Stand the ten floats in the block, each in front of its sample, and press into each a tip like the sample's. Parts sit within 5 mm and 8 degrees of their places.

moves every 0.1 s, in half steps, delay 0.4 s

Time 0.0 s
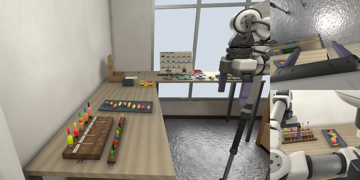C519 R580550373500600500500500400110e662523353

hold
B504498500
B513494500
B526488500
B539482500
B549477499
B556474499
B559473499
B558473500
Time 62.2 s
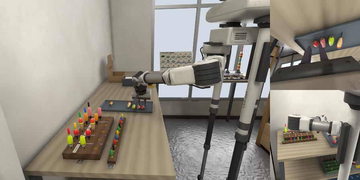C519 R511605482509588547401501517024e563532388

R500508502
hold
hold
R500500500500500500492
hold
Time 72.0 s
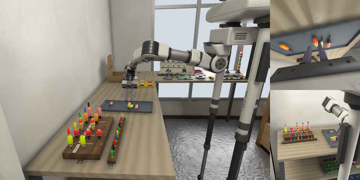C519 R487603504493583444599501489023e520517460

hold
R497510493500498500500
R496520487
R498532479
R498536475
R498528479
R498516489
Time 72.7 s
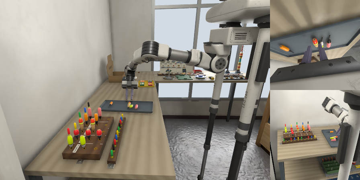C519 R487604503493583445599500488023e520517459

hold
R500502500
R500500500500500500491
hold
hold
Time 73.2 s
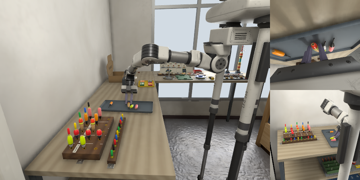C519 R486611499494583445599500489023e520521457

hold
hold
hold
hold
R500492500
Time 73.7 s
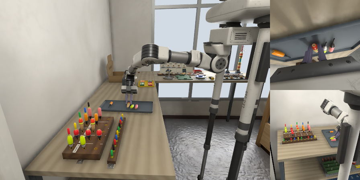C519 R486611499494583445599500489018e520521457

R500482500
R499462496504498501500
R498450489510496502500
R494454477519492505500
R490468466527490507500
R485480447535488508500
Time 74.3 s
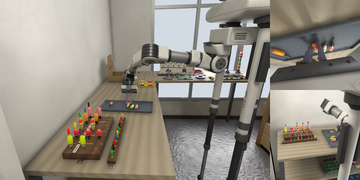C519 R486609499494583445599500489018e520520457

R480486429537486507500
R476488415539486507500
R473486408539486509500
R472484406539486509500
R470484403537486509500
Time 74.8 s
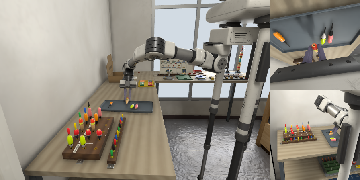C519 R484599490493593464600507497018e527511433

R470486403537486509500
R472486404539486509500
R472484404539488509500
R470484403539486511500
R470484403537486511500
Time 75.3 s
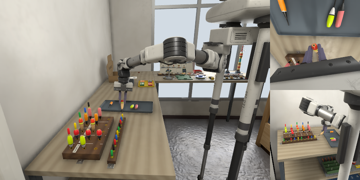C519 R477596469490599492599511511018e542513409

R472484404537486509500
R472484404537486509500
R472486406539486509500
R472486408539486509500
R472486414537486509500
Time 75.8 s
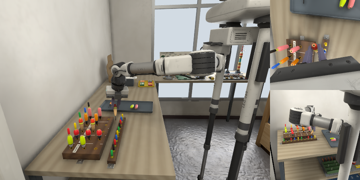C519 R470592444481595524595512527018e561524390

R478488427537486511500
R484494442537488511500
R488502461533488508500
R492508478527490507500
R495508491516494503500
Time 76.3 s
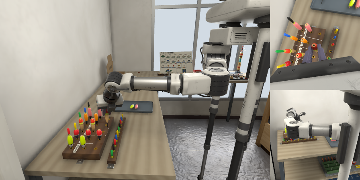C519 R462587419469578554590506543018e571543384

R499506496508498501500
hold
hold
hold
hold
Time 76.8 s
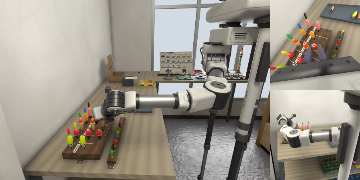C519 R460588411460562567586500551018e573552385

hold
R500486500
R500474500
R500478500
R500496502
R498508502
R498512502
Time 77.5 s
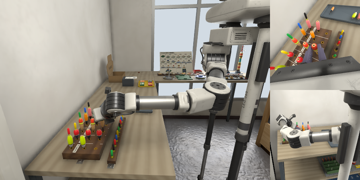C519 R460588411460562568586500551018e573552385

R500508500
hold
hold
hold
hold
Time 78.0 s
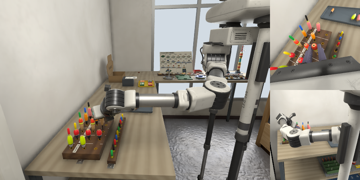C519 R460587411460562568586500551018e572552385

R500508500
R500514500
R500520500
R500522500500500502500
R500524500
R500524500
R500518500
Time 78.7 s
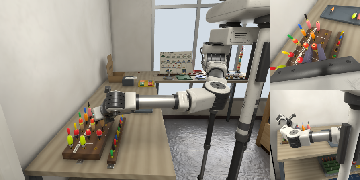C519 R460588411460562568586500551018e572552385

R500512500
hold
R500502500
hold
hold
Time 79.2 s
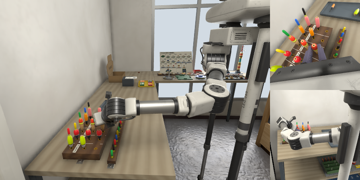C519 R460594411459562567586501551018e573555386

R500500500500500500512
hold
hold
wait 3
R503498496
R506496491
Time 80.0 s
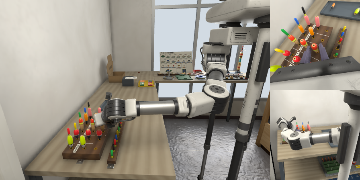C519 R460594411459562567586501551030e573556386

R512488480
R518482469500498498500
R520482469501492492500
R515488484503484480500
R511496504503474470500
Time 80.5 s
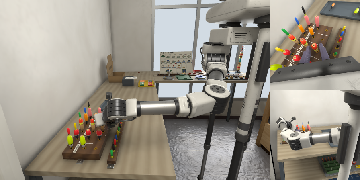C519 R461593409459562568586501551030e574555385

R515502517504466464500
R524504527505462460500
R530506540507462459500
R537506553505462458497
R543508566505462458500
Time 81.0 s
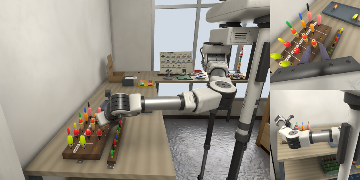C519 R464591406460567563577487562030e576551383

R550508576505462458500
R552512584507462459500e509430497
R551512590507462459500e495430503
R548510596507462459500
R542510597507462459500
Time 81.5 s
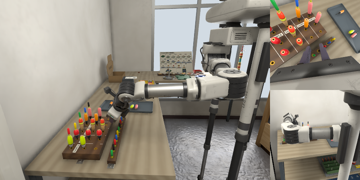C519 R474592419466578553543462582028e582540380

R536512598505462458500
R528512596505462458500
R521510599505462458500
R515510598507462459500
R510510595507462459500
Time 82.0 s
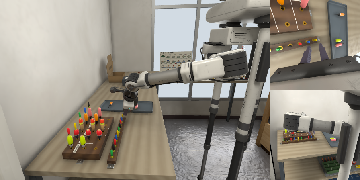C519 R486595442479585548497450587027e580523381

R503510588505462458500
R500508583505462458500
R497506573505462458500
R498506560505462458500
R498506546505462458500
